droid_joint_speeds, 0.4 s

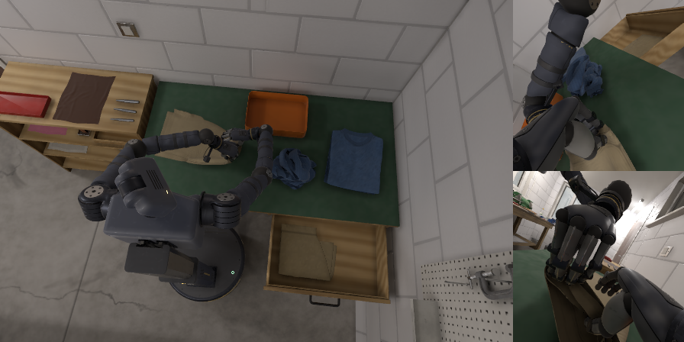R joints 41 23 -35 38 112 -90 -100, 528 -156 869, -18 57 -80, 3 82 57, 53, tips 15 12 124, 21 79 125, 4 81 125, -13 82 122, -27 82 109. L joints 59 1 -86 74 75 -51 -27, 436 -181 899, -1 1 -100, 7 100 0, 0, tips 14 -32 123, 21 -46 124, 4 -46 124, -13 -47 122, -28 -49 109. Torso joints 800. Base. Camera -186 -345 2361, 36 2 -93, 6 -100 0

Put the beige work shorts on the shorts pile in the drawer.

[0.12, -0.05, -0.02, -0.18, -0.05, -0.02, -0.06, 0.58, 0.002, 0.011, 0.000, 0.000, -0.012, 0.000, 0.000, -0.014, 0.000, 0.000, -0.015, 0.000, 0.000, -0.018, 0.000, 0.00, 0.00, 0.00, 0.00, 0.00, 0.00, 0.00, 1.00, 0.000, 0.000, 0.000, 0.000, 0.000, 0.000, 0.000, 0.000, 0.000, 0.000, 0.000, 0.000, 0.000, 0.000, 0.000, 0.000, 0.000, 0.000, 0.000]
